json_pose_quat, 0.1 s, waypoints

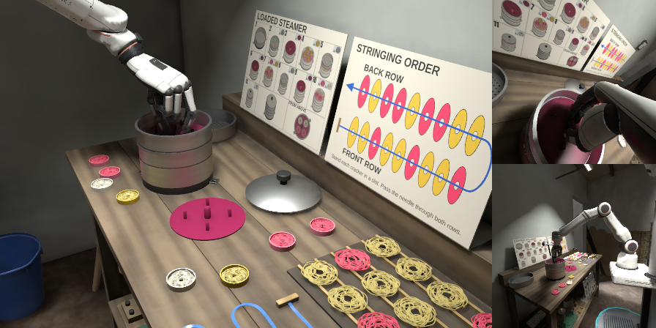R 701 78 151, 0 -2 -100, 56 -83 2, 23, tips 21 44 177, 34 88 178, 9 89 178, -14 59 83, -32 59 76. Base. Camera 97 -898 613, 59 67 -45, 75 -66 -1
{"arm": {"position": [0.701, 0.078, 0.151], "rotation": [0.011, 0.956, 0.294, -0.006], "gripper": 0.023, "thumb": [0.021, 0.044, 0.177], "index": [0.034, 0.088, 0.178], "middle": [0.009, 0.089, 0.178], "ring": [-0.014, 0.059, 0.083], "little": [-0.032, 0.059, 0.076]}, "base": [0.000, 0.000, 0.000]}

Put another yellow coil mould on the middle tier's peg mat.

{"arm": {"position": [0.701, 0.078, 0.152], "gripper": 0.024, "thumb": [0.021, 0.043, 0.177], "index": [0.034, 0.089, 0.178], "middle": [0.009, 0.090, 0.178], "ring": [-0.014, 0.058, 0.088], "little": [-0.031, 0.056, 0.082]}, "base": [-0.001, -0.001, 0.000]}
